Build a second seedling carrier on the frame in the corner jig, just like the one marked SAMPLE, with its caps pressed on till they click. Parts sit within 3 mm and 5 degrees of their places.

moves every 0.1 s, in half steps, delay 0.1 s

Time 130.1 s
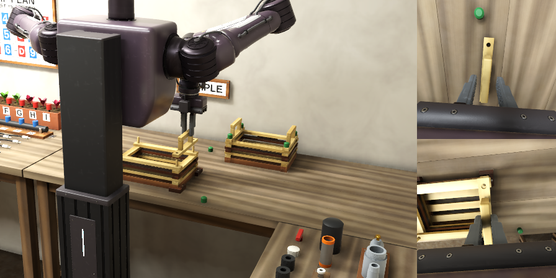C519 R488647663499600500594500466015e552545644 L410668713500600500537500593034e347564698

R502520499
R500516500 L499502498
R499518498 L499516498e508516505
R500522496 L501532497e510528509
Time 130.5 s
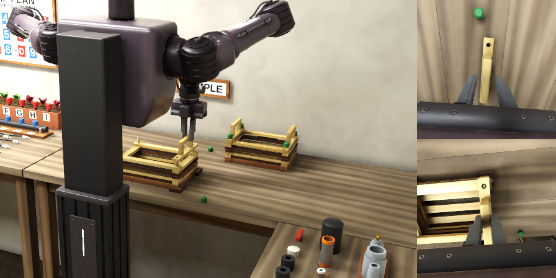C519 R488652664499600499594500467015e551548645 L410670714500600500537500593034e347566698

R500520496 L501530497e507522506
R499516498500500500517 L499520498500498500466
R501508497 L501510497
hold
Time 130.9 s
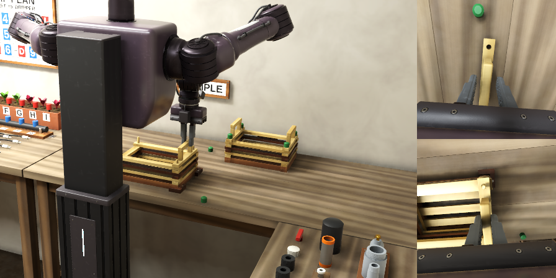C519 R488655664499600499594500467015e551550647 L410675714500600500537500593034e348569699

hold
hold
hold
hold
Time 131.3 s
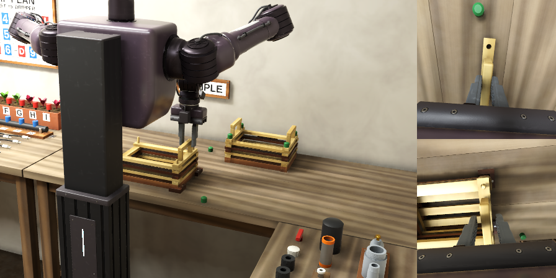C519 R488655664499600499594500467032e551550647 L410675714500600500537500593015e348569699

hold
R502496499 L501494497
R503480507500502500500 L500480496500502500500
R507466519500504500505e498474490 L500460489500508500500
R516468548500508500500 L503430473500522500500
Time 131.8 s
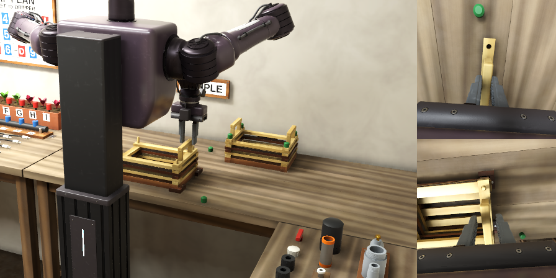C519 R489651666499600498594500466032e551547645 L410671713500600500539500592015e346567698

R522476577500514500500 L506408453500540500500
R529488600500520500500 L515400432500560500500
R534498615502524499500 L528404419500578500500e507450497
R538510618502530499500 L538432418499586503500e537444518
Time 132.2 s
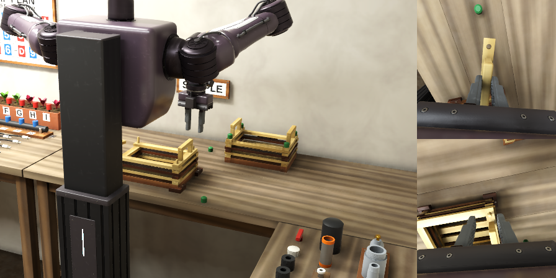C519 R495648688499600498588500452037e549547648 L414650699501600501575499566015e344559694

R536524619502534499500 L551460424499588503500e562452535
R536556621502534499500 L565482433498588501500e583462544
R536582619504530499500 L573494445498586501500e603470547
R532592608503524497500 L572500458498576501500e600480540
